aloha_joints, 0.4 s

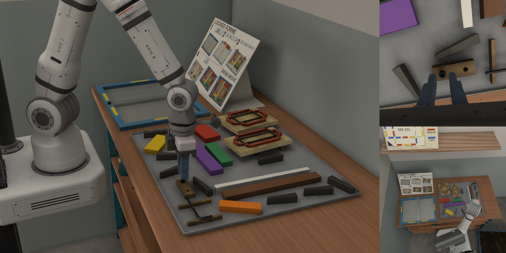R joints 37 16 133 0 32 -27, 354 -218 51, 0 1 -100, -17 -99 -1, 21. Torso joints 447. Base. Camera -35 -1199 692, 35 83 -43, 92 -39 -1
[0.641, 0.272, 2.327, 0.005, 0.550, -0.478, 0.19, 0.447, 0.000, 0.000, 0.000]

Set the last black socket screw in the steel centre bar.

[0.640, 0.312, 2.339, 0.006, 0.497, -0.478, 0.19, 0.447, 0.000, 0.000, 0.000]
